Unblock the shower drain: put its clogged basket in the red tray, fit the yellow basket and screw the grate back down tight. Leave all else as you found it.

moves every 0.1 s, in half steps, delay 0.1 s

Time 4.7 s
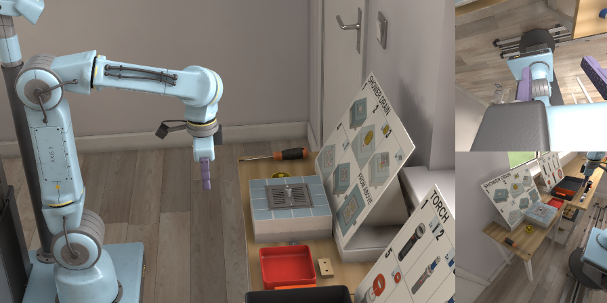C529 R477700599500600500505500400072e396640598

hold
B500504500
B500515500
B500529500
B500542500
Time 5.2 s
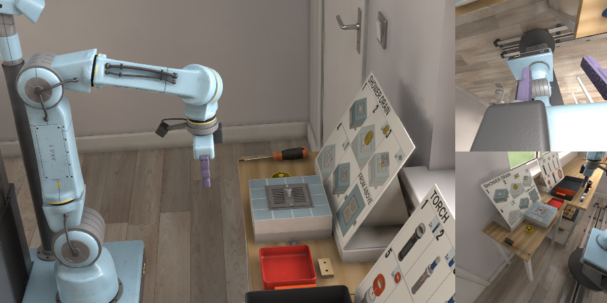C529 R477700603500600500505500400072e396640601

B500552500
B500556499
B500556499
B501551500
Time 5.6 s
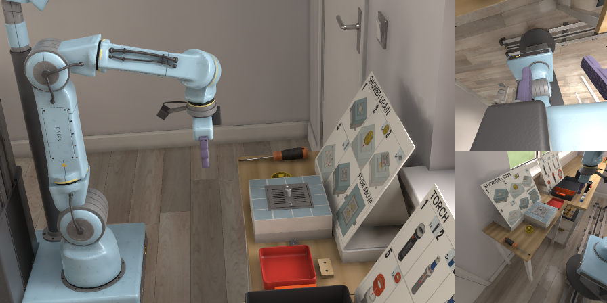C529 R476700626500600500505500400072e395640622

B501544500
B499532500
B499517500
hold
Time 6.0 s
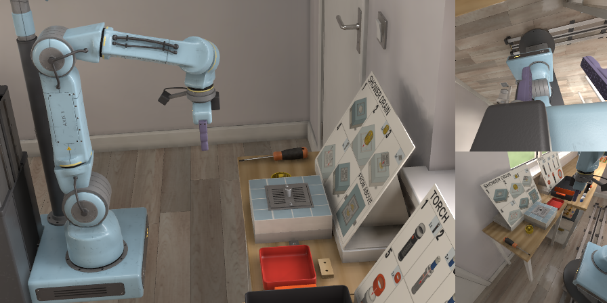C529 R475700644500600500505500400072e394640642

hold
hold
hold
hold
R516504503500532500496
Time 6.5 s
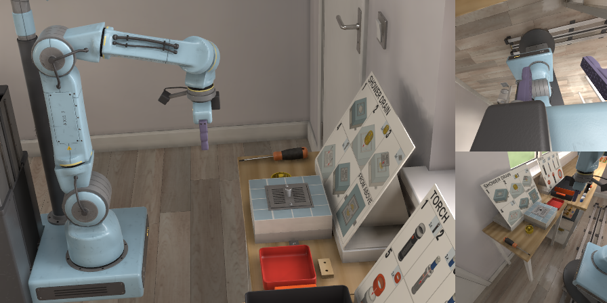C529 R475700643500600500505500400072e394640642

R534510504500564500489
R544514504500580500500
R548516504500588500490
R554518505500590500500
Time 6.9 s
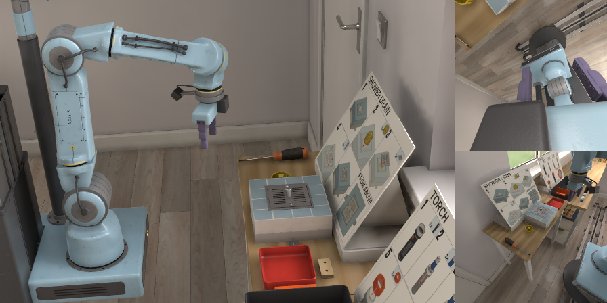C529 R481702644500600500465500406061e400640643

R562520505500592500500
R564522505500594500491
R566526503500596498500
R564528501500596498491
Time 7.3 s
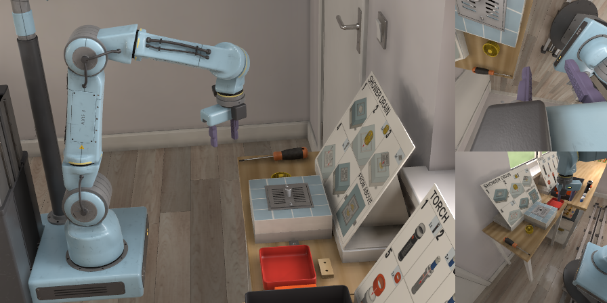C529 R494706645499600500413499451045e414642643

R560532501502596500500
R558534503502596500493
R554536503500596498500
R552538503500596500496
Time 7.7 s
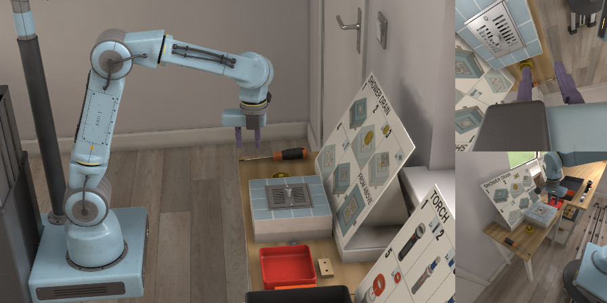C529 R508713645499600500403499522030e428645645

R546538500500596500500
R542544500500600500497
R534542502500600498500
R530538502500602498500
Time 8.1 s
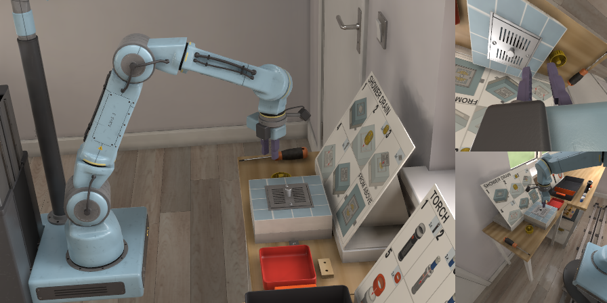C529 R518722645499600500443500582023e440650648

R522530501500592500500
R518526503500580500500
R512518503500556498500
R504508500500524498500
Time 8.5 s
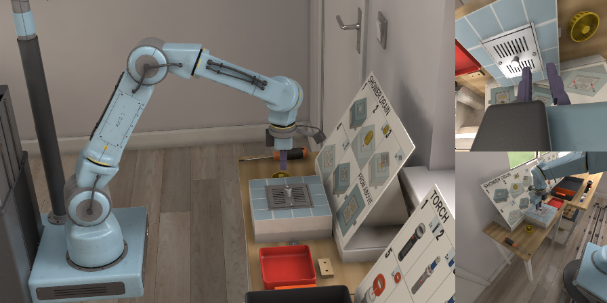C529 R524729646499600500510500599023e446654653

hold
R500500500500500500500
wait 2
R500502500
R500516498500502500500
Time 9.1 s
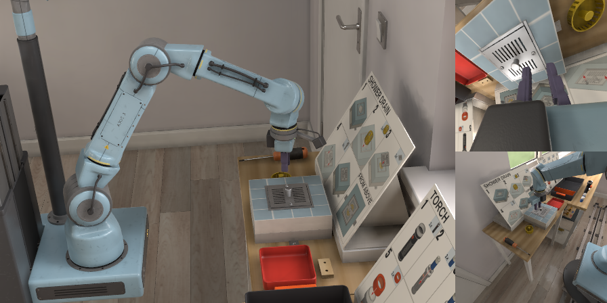C529 R524730646500600500521500598023e447654654

R500534494500504500500
R500546492500504500500
R500550494500504500500
R500542498500504500500e515512513
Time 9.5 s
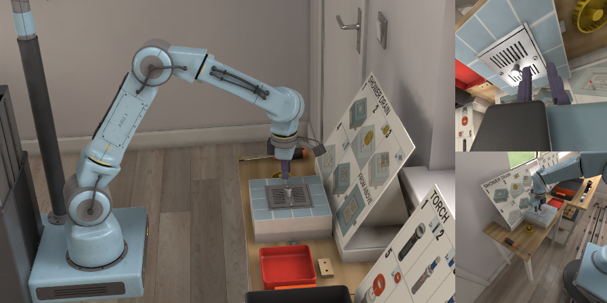C529 R524737645500600500523500597023e449655654

R500528500500504500500e511510517
R500512500
R500504498500502500500
hold
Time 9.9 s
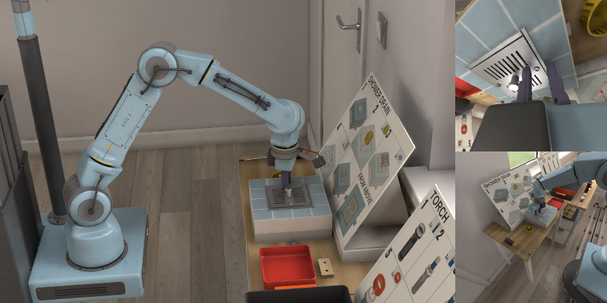C529 R524743645500600500525500597023e451657657

hold
hold
R502500506500500500477
R503500510e501504512
Re501502512
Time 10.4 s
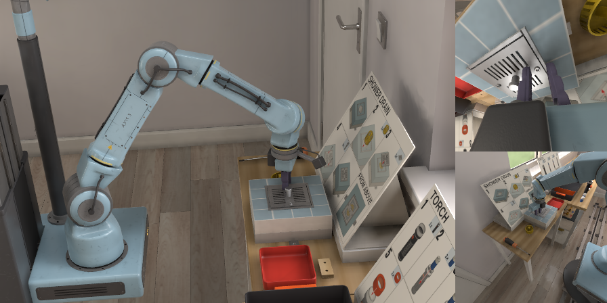C529 R525743645500600500526500596022e452657657

R502500502500494500500
R500500500500466500500e500500500
R502500500500436500500
R502500500500412500500
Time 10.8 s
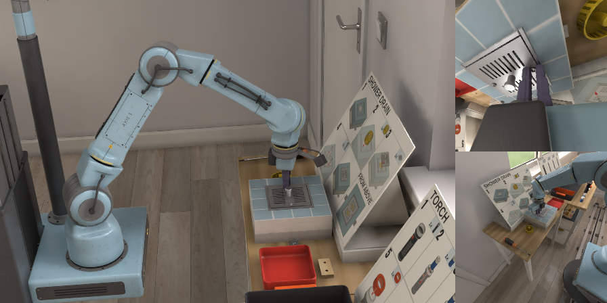C529 R525743646500600500515500599007e452658658

R504500500500398500500
R502500500500390500500
R502500500500388500500
R502500502500388500500
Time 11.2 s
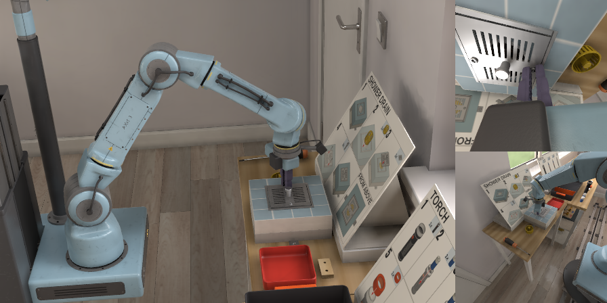C529 R526743646500600500445500583007e452657653

R502500502500392500500
R500500502500390500500
R500500502498390500500
R498500502498392500500
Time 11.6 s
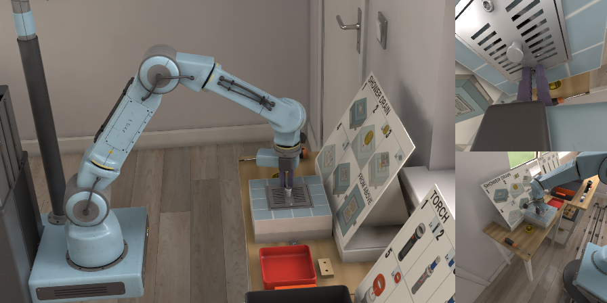C529 R526743647500600501401500513007e452657647

R498500502500390500500
R498500502500392500500e502500468
R496500502498390500500
R496500500498390500500
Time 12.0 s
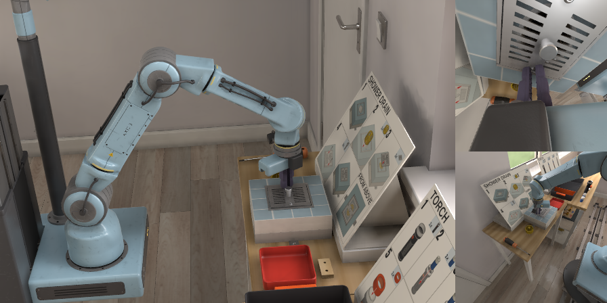C529 R526743647500600500424500436007e452657641

R496500500500390500500
R496500498500390500500
R494500498500390500500
R494500496498392500500
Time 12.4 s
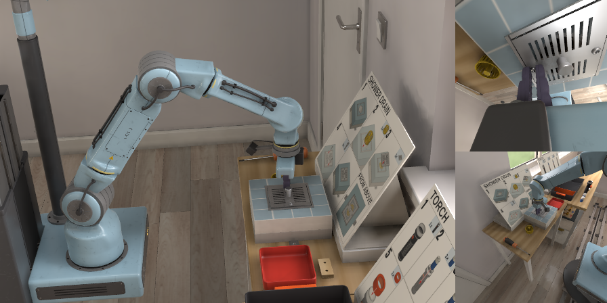C529 R525743648500600500498500400007e453657636

R496500496498392500500
R496500496500392500500
R496500494500396500500e500506468
R496500494500396500500
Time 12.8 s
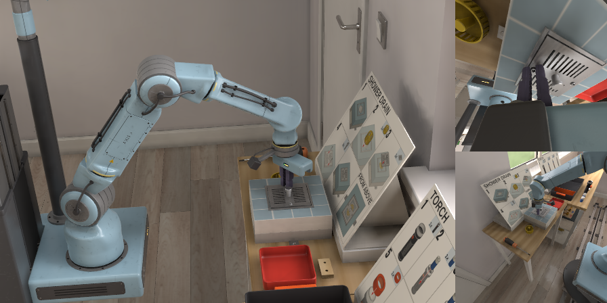C529 R525743648500600500573500431007e453658631

R498500494500396500500
R498500494500398500500
R498500492500394500500
R500500492500396500500
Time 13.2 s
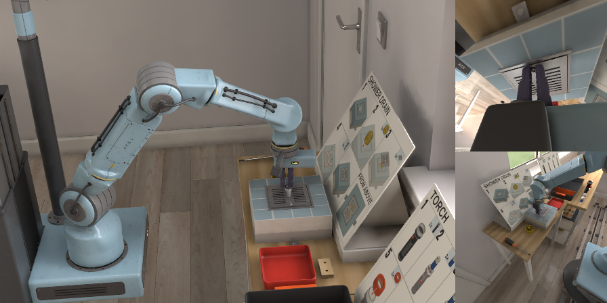C529 R524743647500600500600500504007e453659624

R500500492500398500500
R502500494500394500500e506514466
R502500494500396500500
R502500494500400500500e510518464
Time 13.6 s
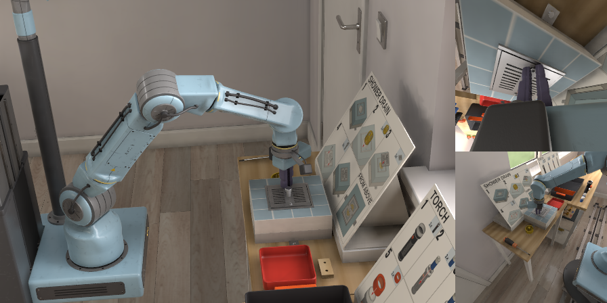C529 R525743646500600500567500574007e454662618

R502500494500416500500
R502500494500438500500
R500500496498472500500
hold
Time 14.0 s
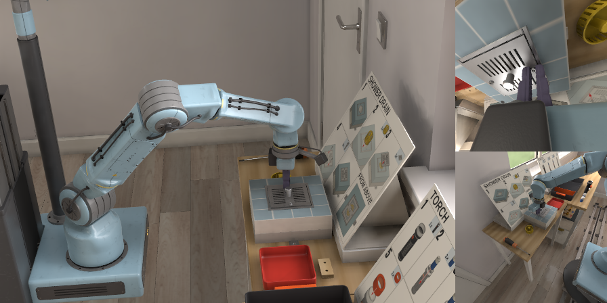C529 R525743646500600501509499600007e456665612

hold
R498500492500502500511
R499500488500508502500
R496500492500536502500
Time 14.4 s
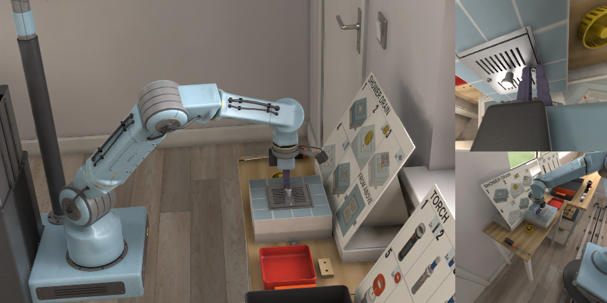C529 R525743646501600500505500600010e456665612

R496500502500566500500e495492512
R494500504500586500500
R494502504500596500500
R496500506500600500500
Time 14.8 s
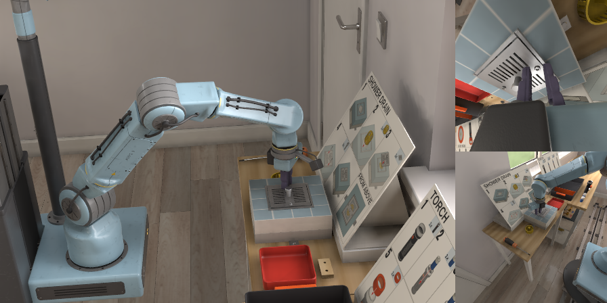C529 R524743645500600500548500588018e454663614

R496498506500606500500
R498500508500606500500
R498500508500608500500
R500500508500608500500
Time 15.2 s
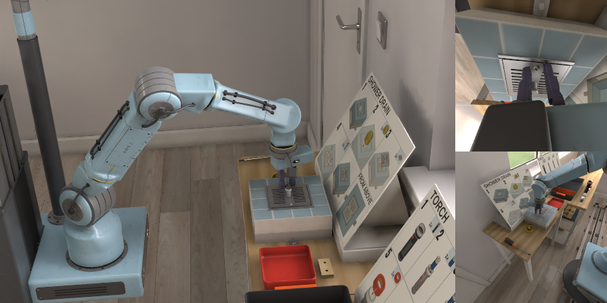C529 R523743646500600500596500528018e453660621

R500500508500604500500
R504500508500606500500e499496524
R504498506500608500500e501496522
R506500504500608500500
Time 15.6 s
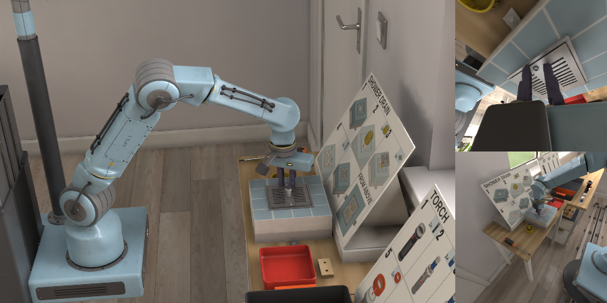C529 R523743648500600500586500450018e452658627

R506500504500604500500
R508500502500608502500
R506500502500606502500
R508500500500606500500
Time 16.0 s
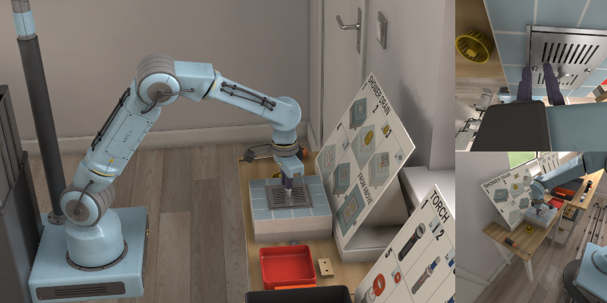C529 R525743648500600500521500402018e452657633

R508500498500606500500
R506500498500606500500
R504500496500608500500
R504500494500610500500
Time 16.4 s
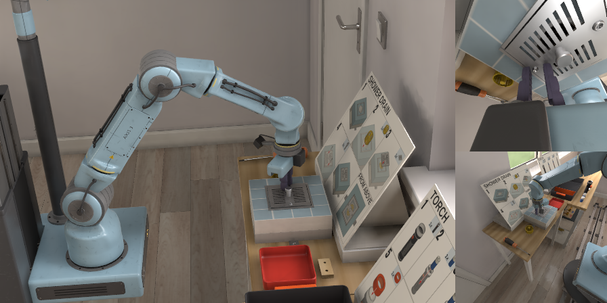C529 R526743648500600500444500417018e453657639

R504502494500610502500
R502500494500612502500e503502516
R500500492500612500500
R500500492500612500500
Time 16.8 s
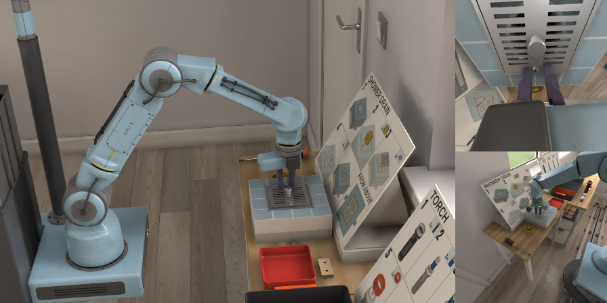C529 R527743647500600500401499488018e453657644

R498500494500612500500
R496500494500614500500
R494500494500614500500
R494500496500612500500
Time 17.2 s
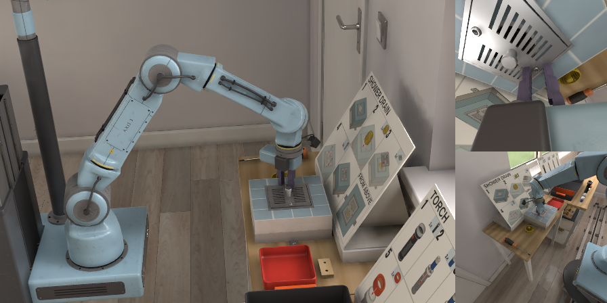C529 R527743645500600500426500568018e453657650

R492500498500612500500
R492500500500608500500
R492502500500598500500
R494500500500576500500e498506540
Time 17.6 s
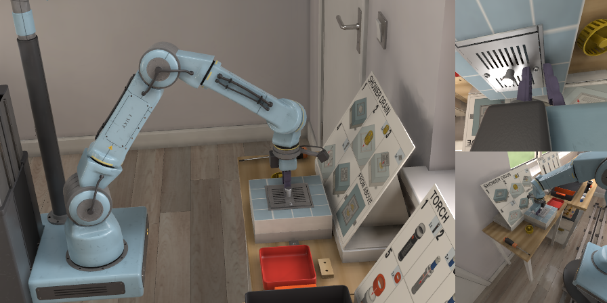C529 R525743645500600500502500600018e452658656

R498500500500542500500
R500500502
hold
hold
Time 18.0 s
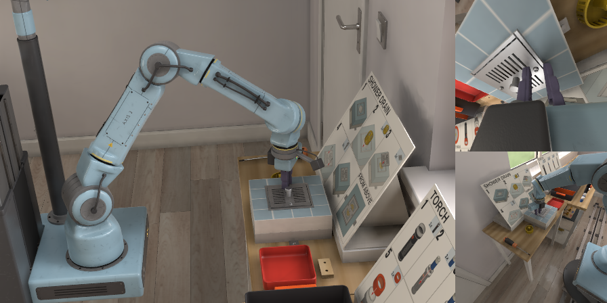C529 R524743645500600500537500593018e452658662

R502500504500500500482
R502500506500494500500e501506516
R502500506500466500500e501504512
R502500502500436500500
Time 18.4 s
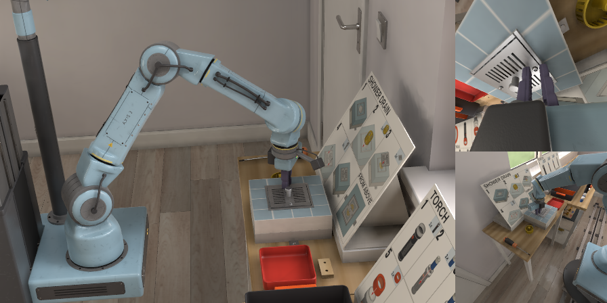C529 R525743645500600500536500593010e452659663

R504500498500410500500
R504500500500396498500
R504500500500390498500
R504500500500390500500
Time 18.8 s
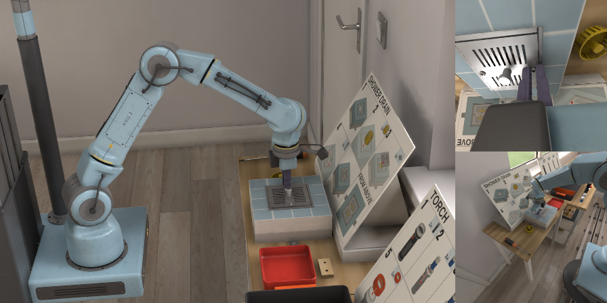C529 R525743646500600500474500596007e452658659

R504500502500388500500
R502500502500390500500
R502500502498390500500
R500500504498390500500
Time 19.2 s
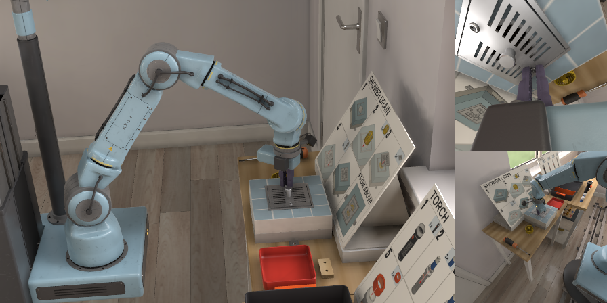C529 R526743646500600500410500544007e452657652

R500500504500392500500
R498500504500390500500
R498500502500390500500
R496500502500392500500
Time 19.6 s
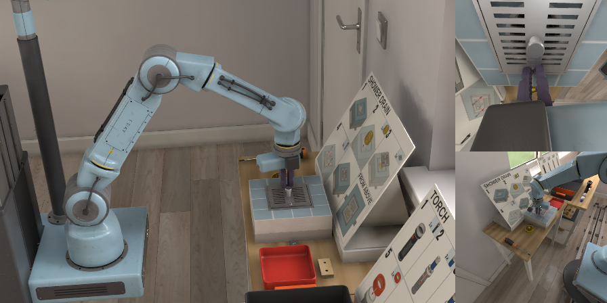C529 R526743647500600500407500462007e452657647

R496500502500390500500
R496500502498390500500
R494500500498388500500
R494500500500388500500e498502468
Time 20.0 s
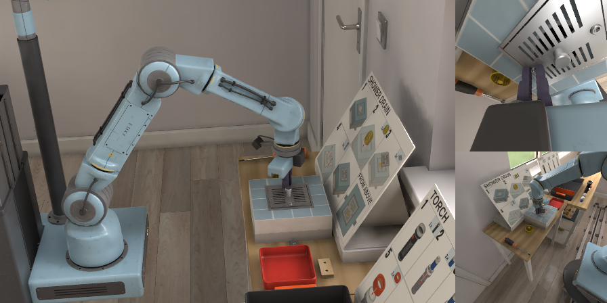C529 R526743648500600500465500406007e452657642

R494500498500394500500
R494500498500394500500
R494500496500394500500
R494500496500396500500
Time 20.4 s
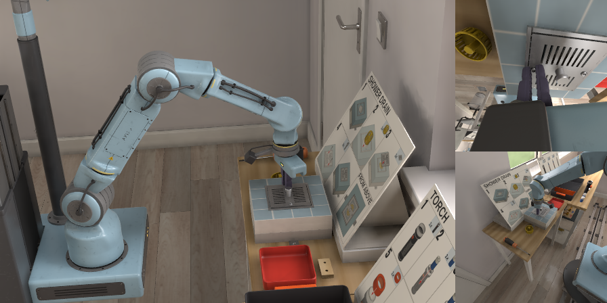C529 R525743648500600500546500411007e452657635

R496500494500396500500
R496500494498394500500
R498500494498396500500
R498500492500396500500
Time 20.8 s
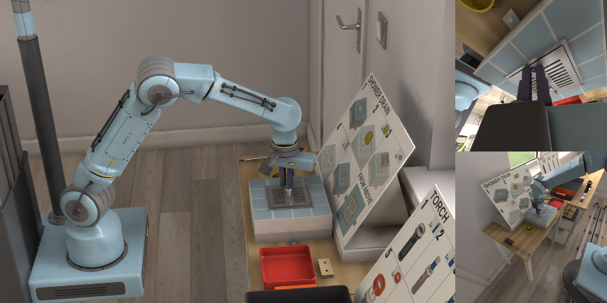C529 R524743647500600500596500472007e452658630

R498500492500396500500
R500500492500396500500e506510464
R500500492500396500500
R502500494500394500500
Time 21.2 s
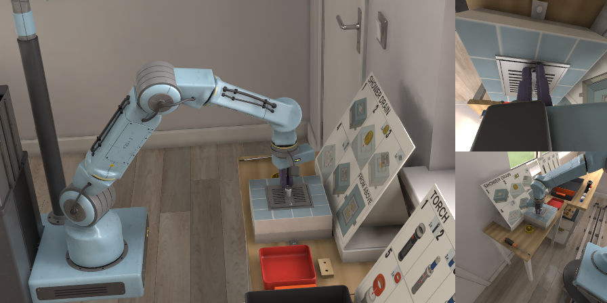C529 R524743647500600500587500549007e453659624

R502500494498402500500e508516466
R502500494498414500500
R502500494500438502500
R500500496500468502500
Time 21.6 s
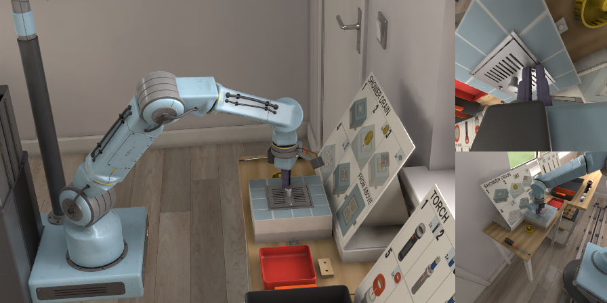C529 R525743646501600500530500595007e454662617

R500500496
hold
hold
R498500492500502500511
R499500488500508500500
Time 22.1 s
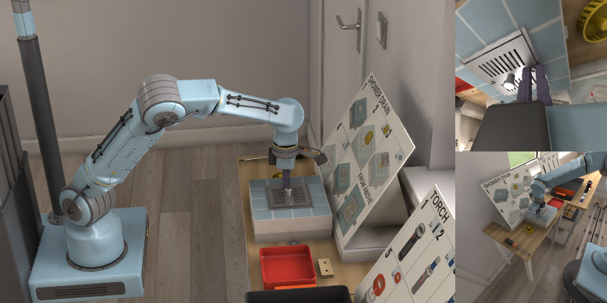C529 R525743646500600500516500599007e455663616

R497500490498536500500
R496500500500566500500
R494500504500588500500
R494500504500600500500
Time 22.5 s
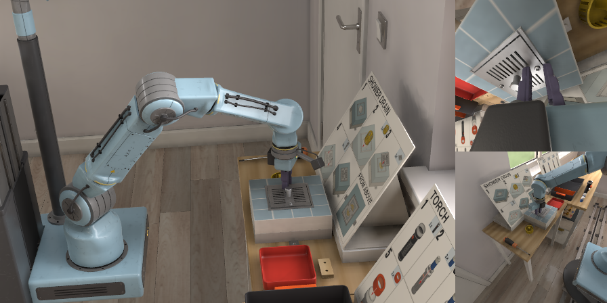C529 R524743645500600500541500591018e454662617

R496500508500604500500
R496500506500606500500
R498500508500604500500
R500500508500606500500
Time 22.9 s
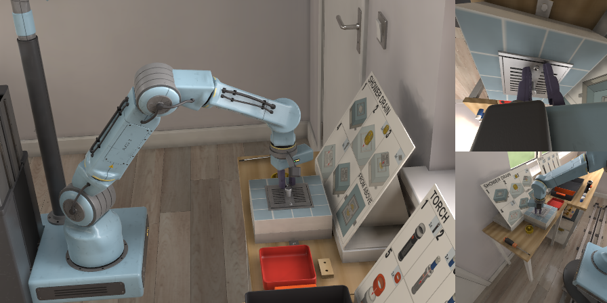C529 R523743646500600500593500536018e452659624

R500500508500606500500e499494522
R502500506500606500500
R504500506500606500500
R506498508500606500500
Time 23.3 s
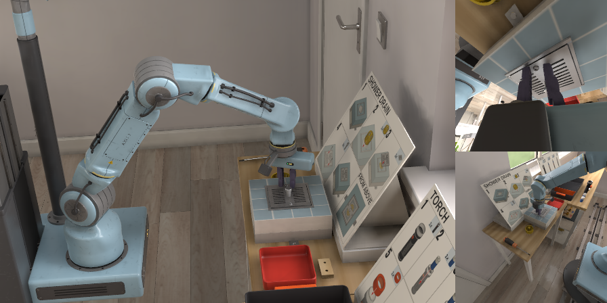C529 R523743647500600500590500457018e452657629

R506498506500606500500
R506500504500606500500
R506502502500606500500
R508502500500606500500
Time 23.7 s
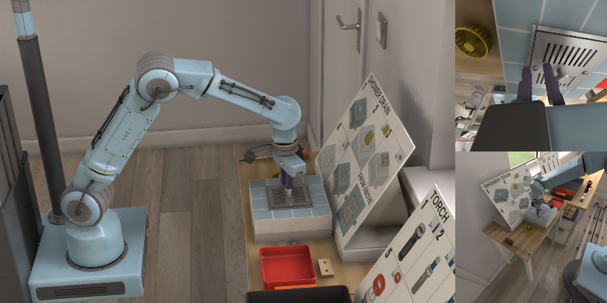C529 R525743649500600500530500405018e452657636

R508500498500612500500
R506500496502612502500
R506500496502610500500
R506500494500612500500
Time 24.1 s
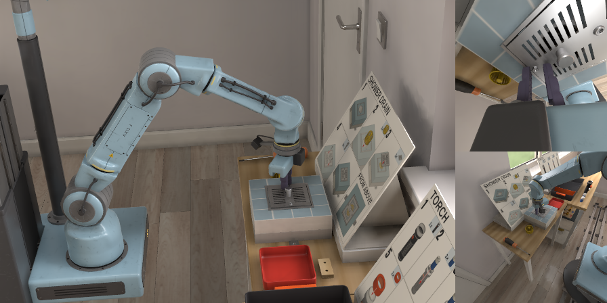C529 R526743648500600500450500413018e452657642

R504500496500610502500
R502500494500610502500
R502500492500610500500
R500500492500610500500
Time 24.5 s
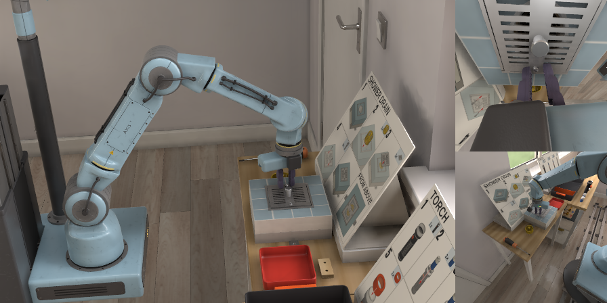C529 R527743647499600500402499481018e453657647

R498502492500610500500e497500518
R496500494500610500500
R494498496500612500500
R494500498500612500500
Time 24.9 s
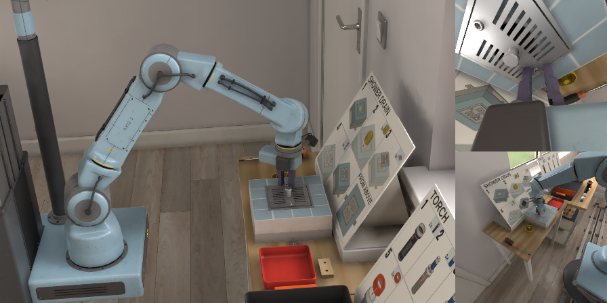C529 R527743645500600500420500560018e453658652

R492500496500612500500
R492500498500610500500
R492502500500606500500
R494502502500590500500e498508538
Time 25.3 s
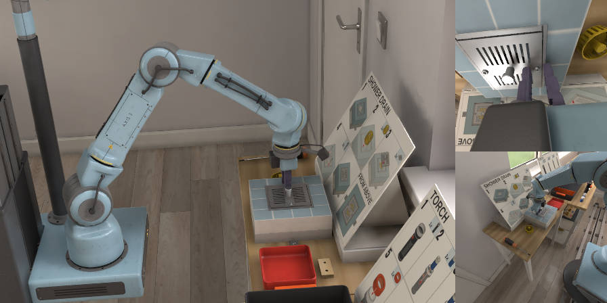C529 R525743645500600500494500600018e452658659

R496500502500566500500e500512542
R498500502500532500500
hold
R500500498
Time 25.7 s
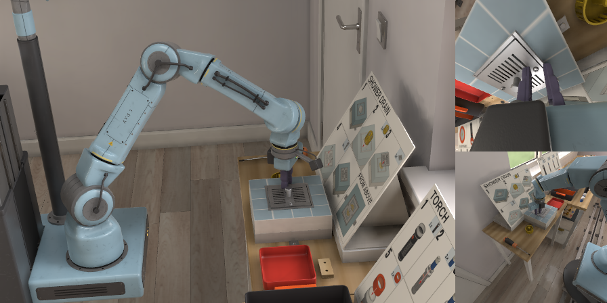C529 R524743645500600500542500591018e452660666

hold
R502500502500500500482
R502500504e501504512
R504500506500484500500e503506516
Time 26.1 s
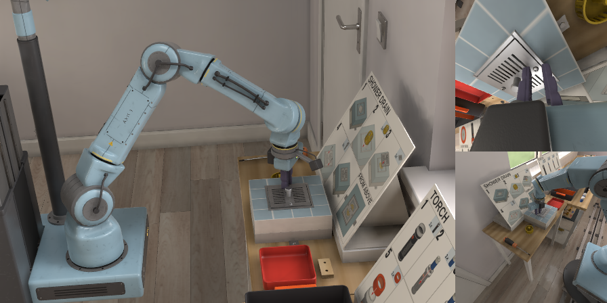C529 R524743645500600500542500591012e452660666

R502500502500454500500
R502500500500424500500
R502500500500404500500
R504500500500394500500
